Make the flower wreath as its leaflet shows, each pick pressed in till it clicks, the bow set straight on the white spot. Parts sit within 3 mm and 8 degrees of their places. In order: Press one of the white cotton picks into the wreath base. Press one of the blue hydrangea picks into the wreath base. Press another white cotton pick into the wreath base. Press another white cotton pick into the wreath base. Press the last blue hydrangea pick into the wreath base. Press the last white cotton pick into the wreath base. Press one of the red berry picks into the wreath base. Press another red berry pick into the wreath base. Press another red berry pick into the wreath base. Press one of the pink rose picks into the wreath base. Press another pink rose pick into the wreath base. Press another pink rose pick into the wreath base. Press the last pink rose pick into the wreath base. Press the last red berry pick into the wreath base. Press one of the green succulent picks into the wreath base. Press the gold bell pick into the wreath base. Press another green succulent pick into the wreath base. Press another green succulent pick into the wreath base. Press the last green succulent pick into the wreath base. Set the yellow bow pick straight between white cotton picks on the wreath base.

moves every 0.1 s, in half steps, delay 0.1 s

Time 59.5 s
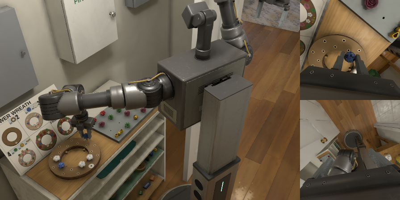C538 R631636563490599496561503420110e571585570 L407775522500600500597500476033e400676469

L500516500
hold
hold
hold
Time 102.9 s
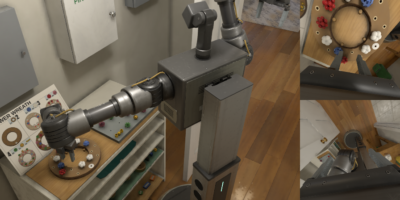C538 R631636563490599496560503420110e571585571 L393773487500600500596501471043e413676436

L566500596
L566500596e460502592
L566500596
L566498596
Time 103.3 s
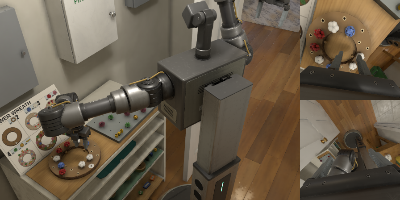C538 R631636563490599496561503420110e571585571 L407773506500600500596500471043e405677452

L568500594
L568500596
L566500596
L566500596e497502630
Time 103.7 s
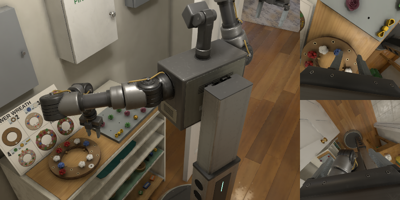C538 R631636563490599496561503420110e571585570 L420772525500600500596500471043e400679474

Re500500502 L566500596
L565498598
L568498596e524492630
L566500596e532486627
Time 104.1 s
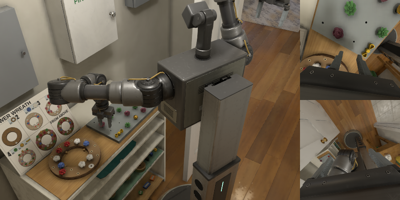C538 R631636563490599496561503420110e571585570 L433772545500600500596500471043e400679500

L564500595e540492621
L566502596e546504612
L568506596e553512607
L560514586e552514593
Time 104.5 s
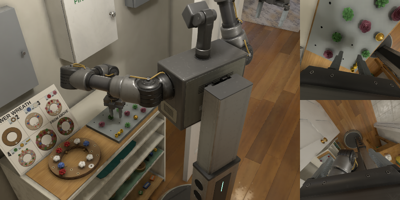C538 R631636563490599496560503420110e571585571 L446773564500600500596500471043e408678525

L552520574
L538522553
L522522531
L509520514
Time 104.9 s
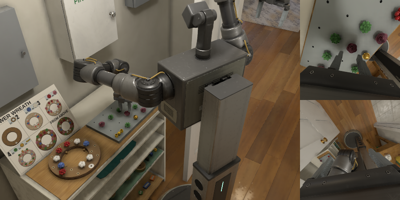C538 R631637564490599496561503420110e571585570 L457776579500600499596500471043e418681541

L503512505
hold
hold
hold
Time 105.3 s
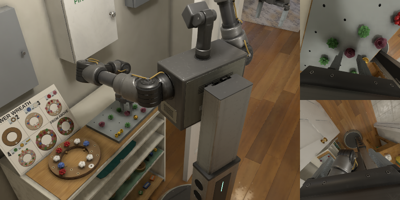C538 R631636563490599496561503420110e571585570 L458779581500600500596500471043e419683543

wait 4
L498520498
L498540498
L500544498
L500530502
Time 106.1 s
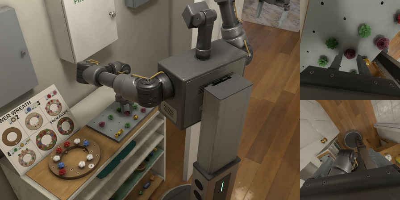C538 R631637563490599496561503420110e571585570 L458782581500600500596500471043e419686543

L500514500
hold
hold
L500500500500500500460
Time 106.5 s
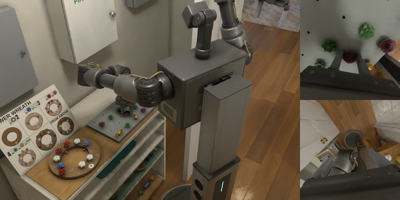C538 R631636563490599496561503420110e571585570 L458786581500600500596500471043e420689543

L500500500500500500460
L500500500500500500460
L500500500500500500466
L500496500
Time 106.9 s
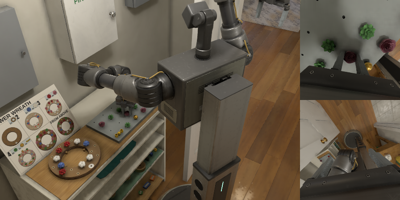C538 R631636563490599496561503420110e571585570 L458786581500600500596500471033e420689543

L500482500
L498462498
L494440491e486454491
Re501500504 L487428477e478444479
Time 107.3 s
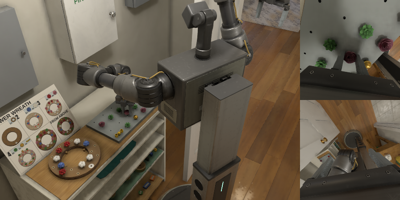C538 R631637563490599496561503420110e571585570 L458783581500600500596500471033e419687542

L470432451e463446453
L454446427e453446431
Re500500498 L443466412e450450416
L440480408e452466406
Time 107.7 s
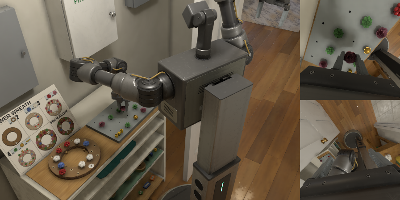C538 R632637564490599496560503420110e571585571 L452770572500600500596500471033e413676534

L440492406e452486396
L439498403e458496389
Re500500502 L440500406e465498384
L440500406e474500382
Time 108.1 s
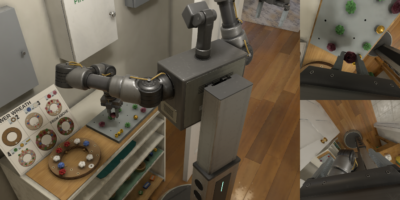C538 R631636563490599496560503420110e571585571 L440767553500600500596500471033e403671513

L440500406e481500377
L439500403
L440500406
L440500406
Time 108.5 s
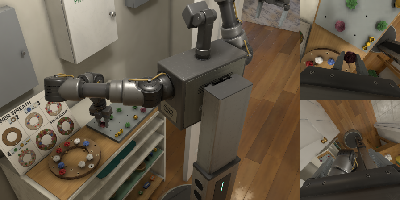C538 R631636563490599496561503420110e571585570 L428768534500600500596500471033e399671488

L440500406
L439500403
L439500403
L439500403
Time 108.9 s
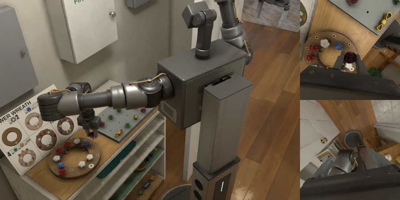C538 R631636563490599496561503420110e571585570 L416768515500600500596500471033e402673462

L440502406
L440504406
L440514408
L443524410
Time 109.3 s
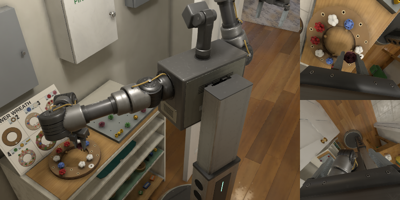C538 R631636563490599496561503420110e571585570 L404768496501600500596500471033e410676441

L454536429
L466544448
L481542472
L494532491
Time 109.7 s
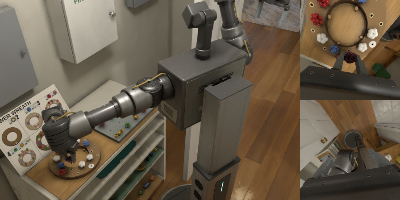C538 R631636563490599496561503420110e571585570 L394775481501600500596499471033e415677432

L500516500
hold
hold
hold
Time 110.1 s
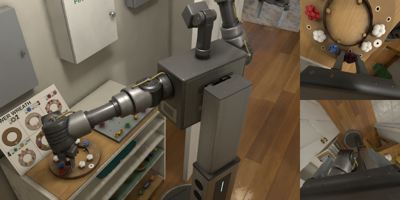C538 R631636563490599496561503420110e571585570 L393779480500600500596500471033e415678433

hold
L500502502
L502508502
L502512500
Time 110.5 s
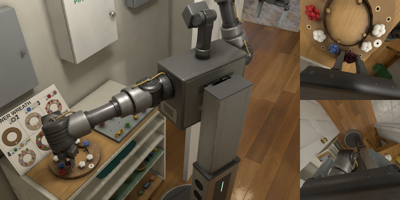C538 R631636563490599496561503420110e571585570 L393779480500600500596500471033e415678433

L502512500
L500512500
L500512500
L500512500
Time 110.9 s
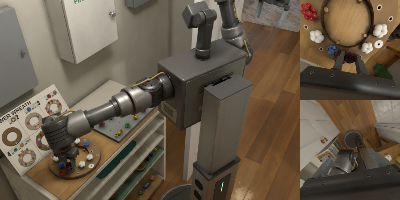C538 R631636563490599496561503420110e571585570 L394782480500600500596500471033e414678434

L500510500
L500512500
L500512500
L500512500
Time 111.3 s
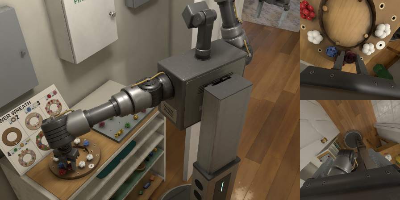C538 R631636563490599496561503420110e571585570 L394784480500600500596500471033e413678435

L500512500
L502510500
L502506500
hold
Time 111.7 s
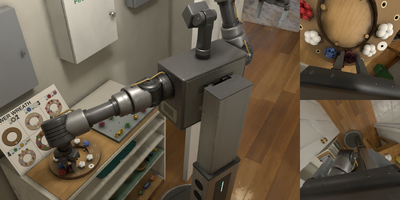C538 R631636563490599496561503420110e571585570 L394786480500600500596500471033e413678436

L500506500
hold
hold
L500500500
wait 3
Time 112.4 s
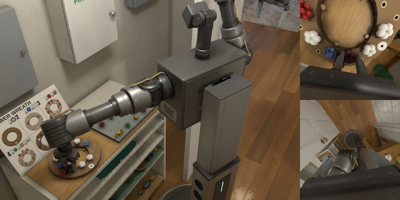C538 R631636563490599496561503420110e571585570 L394786480500600500596500471033e413678436

hold
hold
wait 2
L500500500500500500514
L500500500500500500510
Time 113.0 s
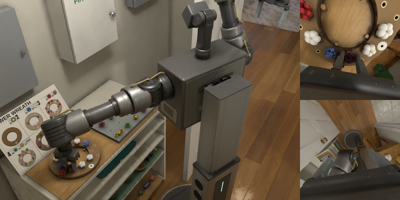C538 R631636563490599496561503420110e571585570 L394786480500600500596500471033e413678436

hold
hold
L502496500
L500482500
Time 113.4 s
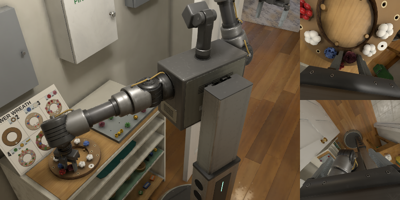C538 R631636563490599496561503420110e571585570 L394786480500600500596500471043e413678436

L503466505
L513448515
L526440532
L545450557
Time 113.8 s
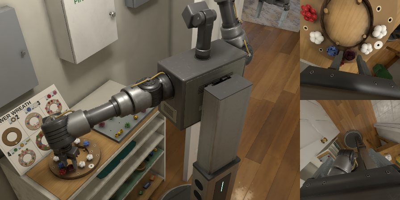C538 R631636563490599496561503420110e571585570 L395780481500600500596500471043e414678434

L563468579
L573484589
L575494591
L573498589
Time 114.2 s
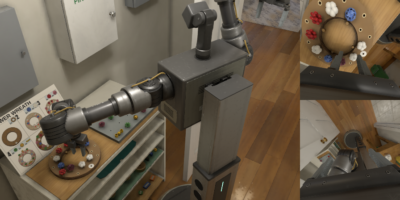C538 R631636563490599496560503420110e571585570 L406772495500600500596500471043e410677441

L575500589e457496607
L574500587
L573498589
L573500589
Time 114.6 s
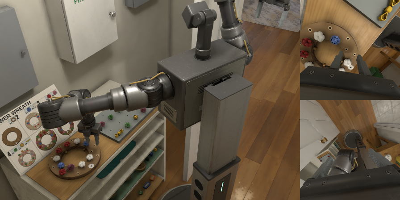C538 R631636563490599496561503420110e571585570 L420772513500600500596500471043e402676462

L573500589
L575500589e499504643
L573500589e510498645
L573500589
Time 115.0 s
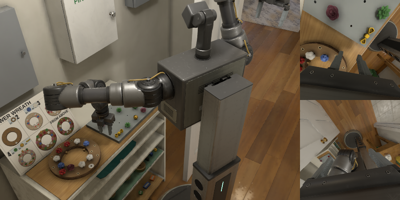C538 R631636563490599496561503420110e571585570 L435772530500600500596500471043e399678489

L575498591
L575498589
L574500587
L572500587
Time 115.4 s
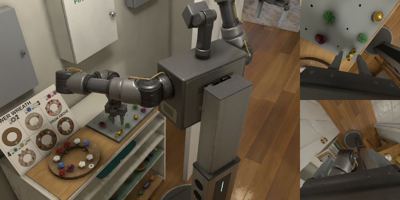C538 R631636563490599496561503420110e571585570 L450772548500600500596500471043e405678517

L572500587e560494611
L575500589e570476613
L573500589e574478604
L573504589e575496589
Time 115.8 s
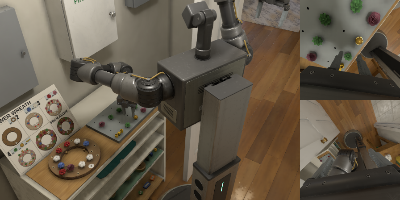C538 R631636563490599496561503420110e571585570 L464773566500600500596500471043e417677540

L570510586e574512577
L560518572e565518561
L545522557
L529524537
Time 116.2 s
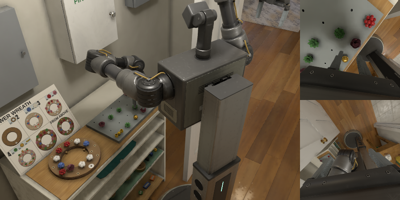C538 R631637563490599496561503420110e571585570 L478774583500600499596500471043e431678556

L516520520
L507512506
hold
hold
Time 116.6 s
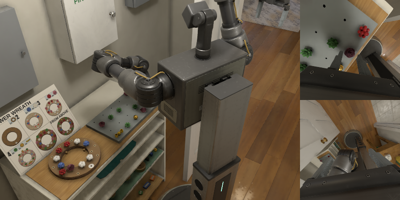C538 R631637564490599496561503420110e571585571 L482778588500600500596500471043e436681560

L498500500
hold
L498514500
L500536498
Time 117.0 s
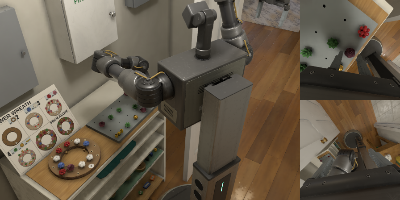C538 R631637563490599496561503420110e571585570 L482778588500600500596500471043e436681560

L500544498
L500536500
L500520500
L500508500
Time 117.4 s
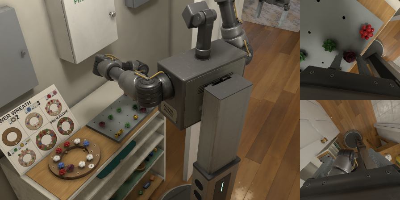C538 R631636563490599496561503420110e571585570 L482786588500600500596500471043e437687560

hold
L500498500500498500460
L500500500500500500460
L500500500500500500460
L500500500500500500460
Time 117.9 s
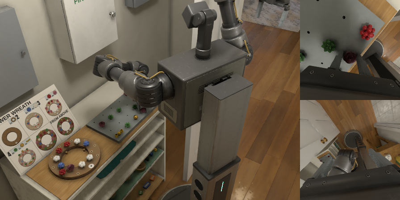C538 R631637563490599496561503420110e571585570 L482786588500600500596500471040e437687560

hold
L500488500
L500470500
L493446492
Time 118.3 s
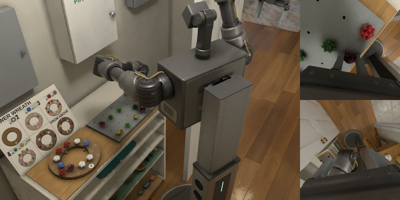C538 R631637563490599496561503420110e571585570 L482786588500600500596500471033e437687560

L483428482e476438489
L465426460e457436471
L448438438
L431460418
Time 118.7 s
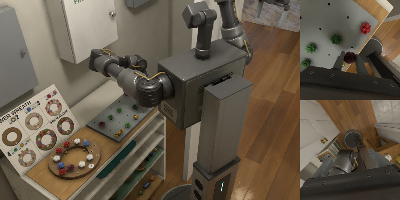C538 R631637564490599496561503420110e571585570 L479773585500600500596500471033e432677557

L422478412
L421492410
L423498410e432490404
L423500410
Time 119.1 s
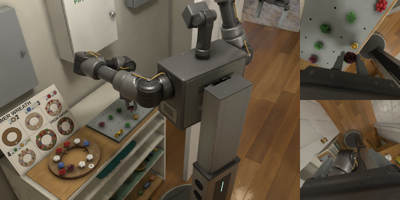C538 R631636563490599496561503420110e571585570 L464768568500600500596500471033e417673540

L421500410
L421500410
L421500410
L421500408
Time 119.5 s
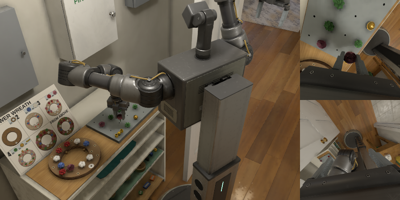C538 R631637564490599496561503420110e571585570 L449768550500600500596500471033e405672517

L423500410e476496362
L423500410e485496358
L423500410e495500358
L423508410e507508360
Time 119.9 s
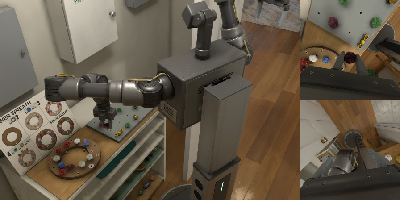C538 R631636563490599496560503420110e571585569 L433768532501600500596500471033e399672489

L422520412e515514370
L434534425e517518399
L449544440
L469544465
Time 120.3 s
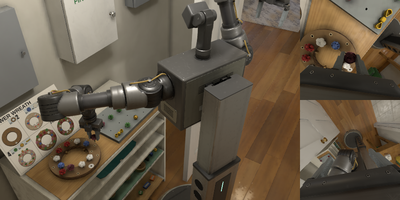C538 R631636563490599496560503420110e571585569 L418771514501600500596499471033e402674463

L487536485
L496522499
L500510500
hold
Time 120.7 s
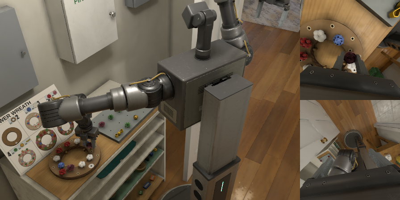C538 R631636563490599496560503420110e571585569 L414779510500600500596500471033e403677459

L502500498
hold
hold
hold
